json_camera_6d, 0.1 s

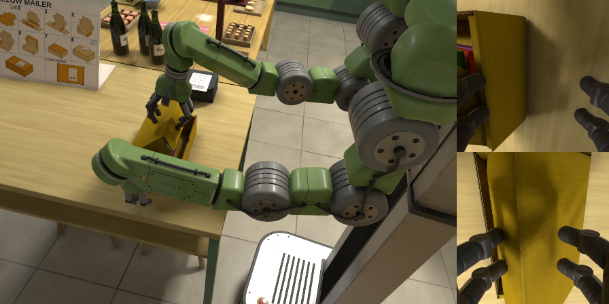R -173 -95 932, -26 67 69, -96 -28 -9, 50, tips 18 -34 146, 18 32 146, -18 33 147, -18 -34 146. L -226 80 891, -1 24 97, -16 96 -24, 90, tips 18 53 147, 18 -53 147, -18 -53 147, -18 53 147. Base. Camera 1538, 9 -71 -70
{"right": {"position": [-0.173, -0.095, 0.932], "rotation": [-0.132, 0.687, -0.714, -0.956, -0.279, -0.092], "gripper": 0.050, "thumb": [0.018, -0.034, 0.146], "index": [0.018, 0.032, 0.146], "middle": [-0.018, 0.033, 0.147], "ring": [-0.018, -0.034, 0.146]}, "left": {"position": [-0.226, 0.080, 0.891], "rotation": [0.986, 0.162, -0.025, -0.164, 0.957, -0.240], "gripper": 0.090, "thumb": [0.018, 0.053, 0.147], "index": [0.018, -0.053, 0.147], "middle": [-0.018, -0.053, 0.147], "ring": [-0.018, 0.053, 0.147]}, "base": [0.000, 0.000, 0.000]}

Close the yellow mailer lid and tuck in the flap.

{"right": {"position": [-0.166, -0.080, 0.946], "rotation": [-0.133, 0.688, -0.714, -0.913, -0.366, -0.183], "gripper": 0.049, "thumb": [0.018, -0.032, 0.147], "index": [0.018, 0.033, 0.147], "middle": [-0.018, 0.032, 0.146], "ring": [-0.018, -0.032, 0.147]}, "left": {"position": [-0.225, 0.088, 0.898], "rotation": [0.987, 0.156, -0.033, -0.159, 0.950, -0.270], "gripper": 0.075, "thumb": [0.018, 0.053, 0.147], "index": [0.018, -0.040, 0.148], "middle": [-0.018, -0.041, 0.148], "ring": [-0.018, 0.053, 0.147]}, "base": [0.000, 0.000, 0.000]}
